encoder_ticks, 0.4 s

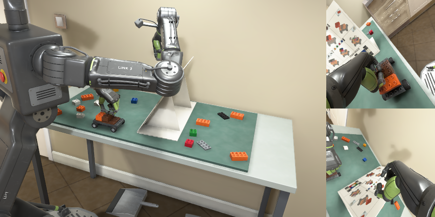R joints 80 47 -54 99 90 -82 -4, 501 -167 337, 0 -1 -100, 59 81 0, 11, tips 17 28 106, 18 65 107, 7 43 74, -10 40 66, -21 39 60. L joints 42 29 -69 120 43 -67 12, 340 -25 71, 0 0 -100, -39 92 0, 0, tips 17 -36 105, 19 -54 106, 7 -43 75, -10 -40 66, -21 -39 59. Torso joints 459. Base. Camera -326 -979 693, 65 61 -45, 69 -72 4
2962,2582,1432,3177,3069,1109,2003,11,17,28,106,18,65,107,7,43,74,-10,40,66,-21,39,60,2522,2376,1264,3413,2541,1280,2182,0,17,-36,105,19,-54,106,7,-43,75,-10,-40,66,-21,-39,59,459,0,0,2048

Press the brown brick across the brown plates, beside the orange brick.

2962,2579,1431,3171,3069,1109,2000,11,17,29,106,18,65,107,7,43,74,-10,40,66,-21,39,60,2502,2379,1248,3386,2525,1303,2167,0,17,-38,106,19,-51,108,7,-43,75,-10,-40,66,-21,-39,60,459,0,0,2048
